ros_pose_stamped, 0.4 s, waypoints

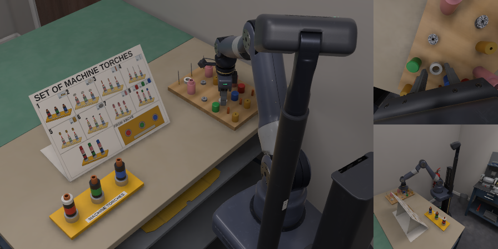R 551 -158 42, 1 0 -100, 83 -56 1, 45. Base. Camera -514 693 1147, 62 -40 -67, -54 -84 0
pose: {position: {x: 0.5514, y: -0.1583, z: 0.0422}, orientation: {x: 0.882, y: 0.471, z: 0.003, w: 0.002}}
gripper: {position: 0.0447}
base: {forward: 0.0000, left: 0.0000, turn_left: 0.000}

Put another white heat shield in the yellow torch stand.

pose: {position: {x: 0.5514, y: -0.1580, z: 0.0322}, orientation: {x: 0.882, y: 0.471, z: 0.003, w: 0.002}}
base: {forward: 0.0000, left: -0.0001, turn_left: 0.000}
